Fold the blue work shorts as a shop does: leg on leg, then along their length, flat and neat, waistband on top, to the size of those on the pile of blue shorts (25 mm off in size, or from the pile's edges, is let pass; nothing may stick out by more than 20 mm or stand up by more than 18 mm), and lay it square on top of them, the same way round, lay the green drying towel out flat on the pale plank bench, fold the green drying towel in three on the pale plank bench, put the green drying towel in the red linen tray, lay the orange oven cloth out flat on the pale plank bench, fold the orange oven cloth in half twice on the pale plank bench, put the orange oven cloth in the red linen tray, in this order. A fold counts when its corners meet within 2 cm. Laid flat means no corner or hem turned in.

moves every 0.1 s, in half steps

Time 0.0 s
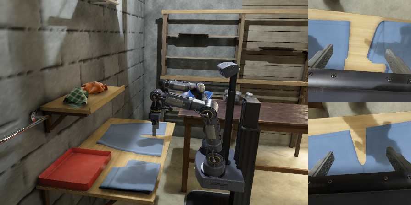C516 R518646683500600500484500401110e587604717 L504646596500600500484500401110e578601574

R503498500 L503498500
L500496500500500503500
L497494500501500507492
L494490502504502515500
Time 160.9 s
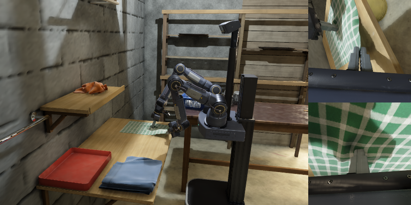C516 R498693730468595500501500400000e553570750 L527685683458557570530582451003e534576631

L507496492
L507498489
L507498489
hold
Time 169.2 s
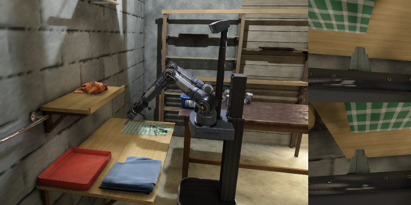C516 R452675764439578510484499401000e537568751 L443676705439579510484500401000e530572686

hold
hold
Re503504513 Le498504494
Re506508521 L502498499e499506493
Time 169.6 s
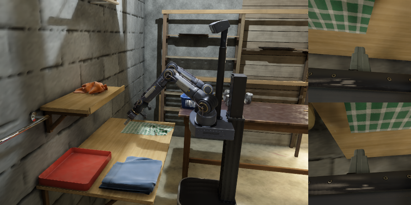C516 R452675764439578510484499401000e537568751 L443676705439579510484500401000e531572686

Re510510525 Le503508490
R502496499e512512528 Le503510488
Re515514532 Le504512486
R503496500e517516535 L502496499e505514483
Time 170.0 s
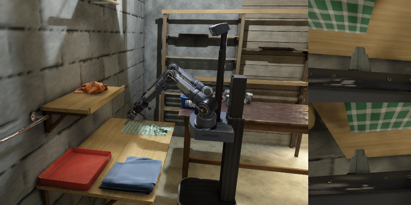C516 R452675764439578510484500401000e540570756 L443676705439579510484500401000e532573684

Re520520535 L502496499e506516482
Re521524537 Le508518481
Re521526532 Le508520481
Re521528529 Le508520481
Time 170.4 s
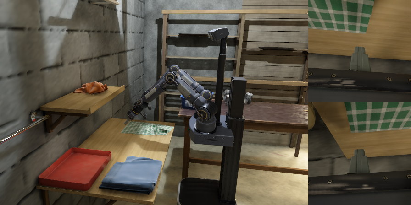C516 R452675764439578510484500401000e544574762 L443676705439579510484500401000e534576680

Re520530525 Le508522481
Re520530525 Le508524481
Re519530521 Le508524481
Re518532519 Le508526481
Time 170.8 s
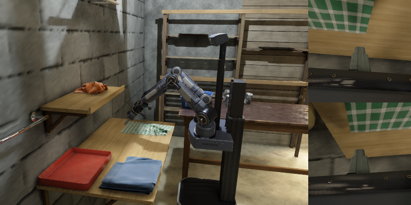C516 R452675764439578510484500401000e549579767 L443676705439579510484500401000e536580676

R502498499e516532518 Le508526481
Re515532516 L502498499e508526484
Re514530512 L502500499e507524487
R502500499e509524508 Le504522489
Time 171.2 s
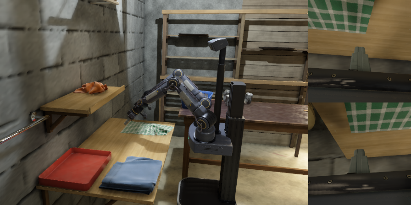C516 R452675764439578510484500401000e553585769 L443676705439579510484500401000e538585673

Re507520505 Le503518490
hold
Re501512504 Le499510496
L502500499
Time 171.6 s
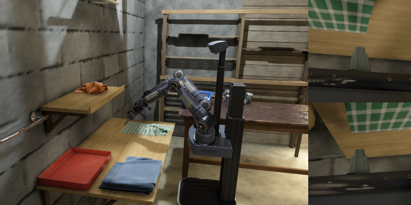C516 R452675764439578510484500401000e554587770 L443676705439579510484500401000e539587672

hold
hold
hold
R498508501500500497500 L497508500499500498500
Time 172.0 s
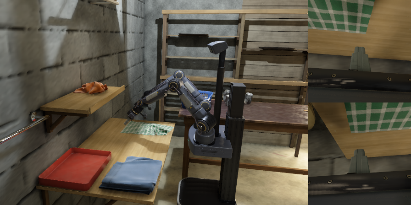C516 R452675764439578510484500401000e554588771 L443676705439579510484500401000e539587671

R492518503499500496500 L490516500500500497500
R488530507499500493500 L483526501501500494500
R487538506499500493500 L478532502499500493500
R488540504499500493500 L483538501498500491500
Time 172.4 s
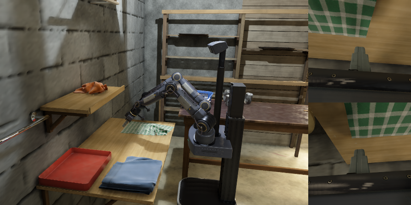C516 R450681765442581509484500401000e550592772 L440681705442581509484500401000e534592671

R492542503498500491500 L488540502499500493500
R497542502499500493500 L496540501499502493500
R500540500499500496500 L500540500
R503532500 L502532499
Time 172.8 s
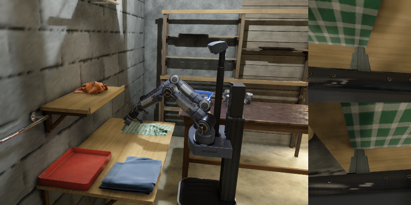C516 R449691766446584509484500401000e546598773 L438690705446584509483500401000e529598671

R503524500 L502526499
R502512499 L502512499
hold
hold
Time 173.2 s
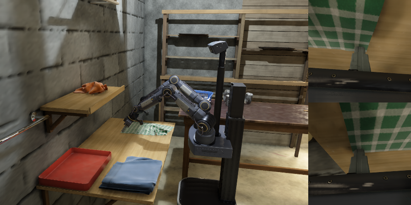C516 R449692766446584509484500401000e545599772 L438692705446583509483500401000e529599672

R497508500 L497506500
R490508500 L490506500
R480508503 L481506502
R475508504 L474506503
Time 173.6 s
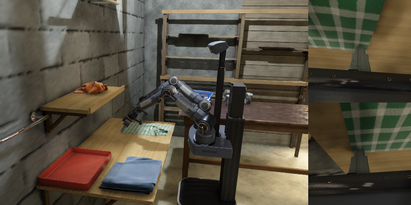C516 R446692766446584509484500401000e544601773 L435692706446584509483500401000e527601672

R473506504 L471506502
R473506504 L471506502
R471506505 L473506504
R473506504 L473506504
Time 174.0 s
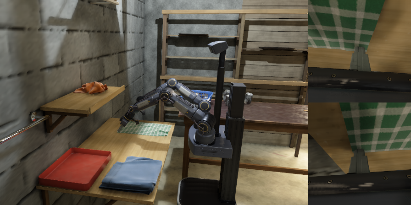C516 R440692767446584509484500401000e541606773 L429692707446584509483500401000e524606672

R473506504 L471506502
R474506503 L474506503
R478508505 L478506502
R485508504 L483506501
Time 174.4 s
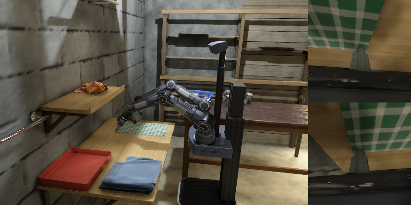C516 R435692768446584509484500401000e538611773 L424692708446584509483500401000e521611672

R493508501
hold
hold
R504492499500500497500 L505492496500498497500
R507474499501500494500 L509474495499498496500
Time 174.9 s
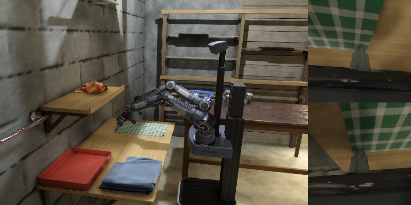C516 R434692768446584509483500401000e537611772 L423692708446584509483500401000e520612672

R513452500499500493500 L515450493499500493500
R520438499498496491500 L522436493498504491500
R527442499500484490500 L530442489495516491500
R533456497504470489500 L538458487493530491500
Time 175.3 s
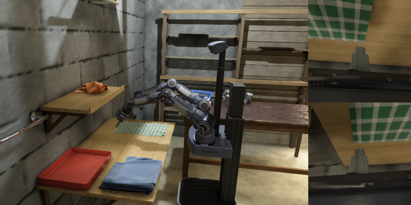C516 R437682769451587506488500401000e541607774 L427682706451587510480499402000e523605668

R540466496506462488500 L542466482491536489500
R543468496506462488500 L543468481491538489500
R547472495504462489500 L548472480493538491500
R552474495504462489500 L551474477493538491500
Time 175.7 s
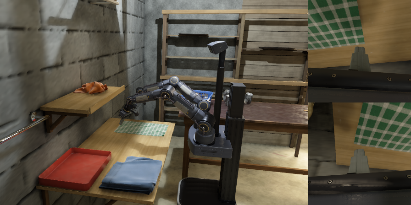C516 R446675768458591498514504401000e546603780 L436675703461591516455496411000e525598659

R557476495504462489500e528490532 L554476478493538491500
R559476494506462488500 L555478476491538489500
R560480496506462488500 L557482475491538489500
R562482494504462486500 L557482475493538491500
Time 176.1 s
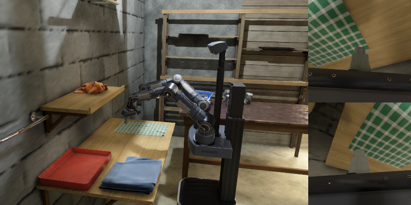C516 R456671767466594492538506408000e553599786 L445671699471594519435495425000e529593650

R563486493503462488500 L558484477493538491500
R566488493504462489500 L561486477490538490500
R565488492504462489500 L562490479490538490500
R565490492506462488500 L561492480491538489500
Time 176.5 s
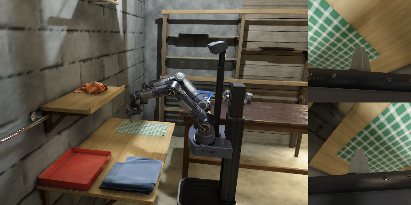C516 R469669766476596487562504421000e559596789 L457668694482596520416496445000e533588643

R562494491506462488500 L559494481493538491500
R561496493506462488510 L559496484493538491510
R561498493505462491506 L557498485492538493506
R558498492505464493508 L554500488492538496508
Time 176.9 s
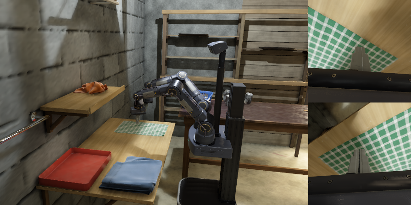C516 R482668764489598486583501444007e564593791 L470668690494598517404499473000e536586639

R557500488506462498500 L555500489493540501500
R555500489507462499507e527488512 L557500491494540502505
R557502488506462501500 L557500491496540501500
R554504488504464499509 L555502492496538501503
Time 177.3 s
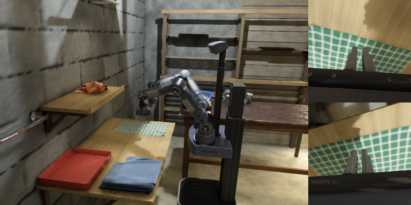C516 R492668763493599488594502465008e570590793 L480668689497599514400498498010e540582635

R553504486504464499500 L555506492494538502500
R554504485507462499503 L556506494494540502503
R557506485507462499500 L558506492493540501500
R556508484506462501503 L558508492493540501503
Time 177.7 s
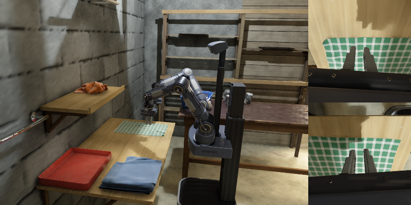C516 R505669759497600491600503494016e576586793 L493669687500599510404497529016e545579632

R556510484504462499500 L556510494494540502500
R555510482506462498504 L557510498496540501504
R555512482507464499500 L556512496496540501500
R555514482506464501503 L557514498494540502503
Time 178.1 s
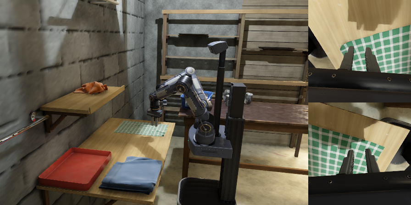C516 R516672756499600495598502521023e581584793 L504672686501600506417498555023e549577630

R555516479506464501500 L557516498494538502500
R555518479504462499503 L557516501494538502503
R551518480504466499500 L553518499496536501500
R543516484504472499500 L547516501496532501500
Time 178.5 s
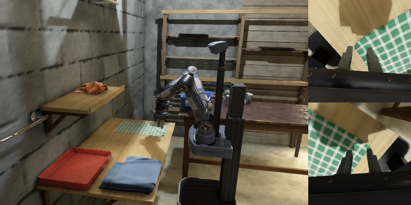C516 R525675753500600498591501542029e585581792 L514675686501600502432499573029e551576630

R534512485504478499500e504500502 L537514501497524500500
R524508489503484500500e501502504 L524510501498516501500
R513504494 L513504500
R506500498500498500500
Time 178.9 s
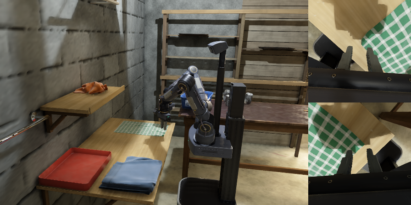C516 R531678750500600500583500555029e586581792 L520678687500600500444500583029e552575630

L502498499500500500500
L502500499
hold
hold
R495502497 L495502509
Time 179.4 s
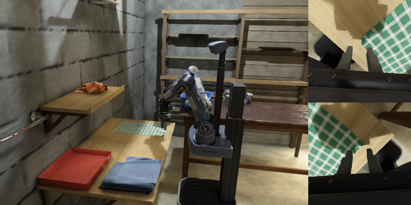C516 R531678750500600500583500555029e586581792 L520678687500600500445500583029e552575630

R486508496 L488506520
R478516495 L481514533
R475520494 L477520539
R477524493 L477526539
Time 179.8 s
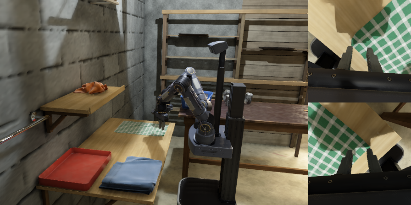C516 R527681749500600500583500555029e580584793 L516681694500600500444500583029e546578635

R482526494 L481528531
R486530496 L486530524
R489532496 L491532517
R495534497 L495534509
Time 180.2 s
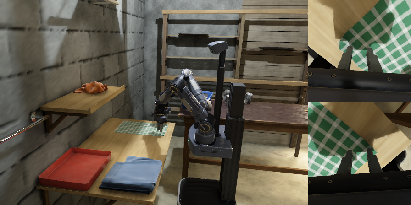C516 R524688748500600500583500555029e573588794 L513688698500600500444500583029e539582640

R499536498 L498536504
R502532499 L501532502
R502526499 L502526499
R502514499
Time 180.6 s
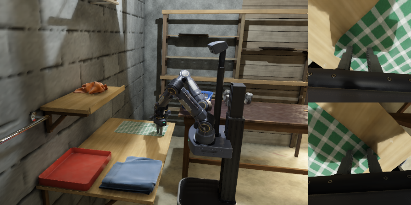C516 R523693748500600500583500555029e569591794 L513693699500600500445500583029e536585643

L503504498
hold
hold
R509506498 L509506495
R518506496 L516506495
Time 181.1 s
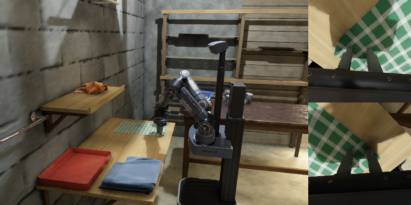C516 R524693748500600500583500555029e569591794 L513693699500600500444500583029e536585643

R529506495 L531506494
R539506495 L538506493
R543506494 L542506492
R543506494 L542506492
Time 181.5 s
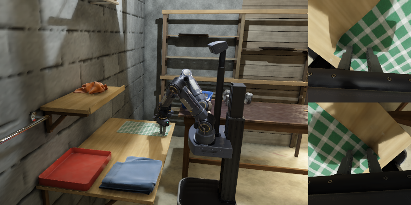C516 R529693747500600500583500555029e572589793 L519693698500600500444500583029e539582643

R543506494 L542506492
R543506494 L542506492
R542506492 L541506490
R541506493 L541506490
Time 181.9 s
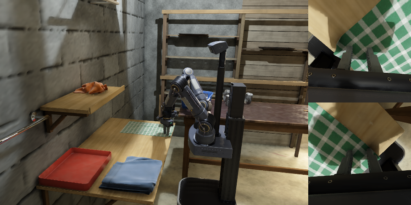C516 R537693746500600500583500555029e576586792 L526693697500600500444500583029e542580643

R536506494 L535506493
R527506496 L526506494
R517506499 L516506495
R510506500
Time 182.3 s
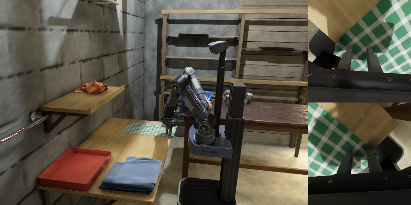C516 R542693745500600500583500555029e578584792 L531693696500600500445500583029e543579642

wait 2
R506500501 L506500498
R506492501e509500505 L506494498
R504480499e517496502 L504486499
R502470499 L503480498
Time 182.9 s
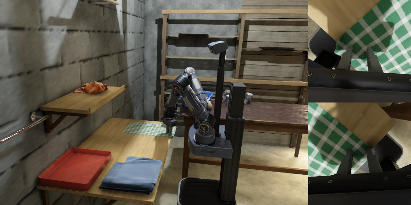C516 R542692745500600500583500555029e580584792 L532692696500600500444500583029e545578642

R500466500 L505482493
R498468504 L508486488
R496470508 L513490482
R493472511 L517492474
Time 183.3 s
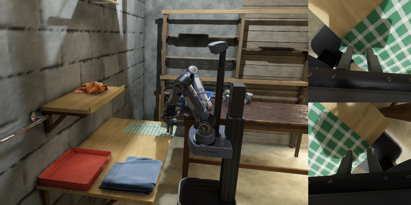C516 R542685746500600500583500555029e586580791 L533689693500600500444500583029e547577639

R493476511 L517496474
R493482508 L515498478
hold
L505498496
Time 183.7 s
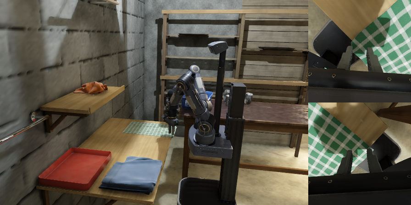C516 R540682748500600500583500555029e589579790 L536689689500600500444500583029e551575636

hold
L502500499
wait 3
L502500499
hold
hold
L502506499
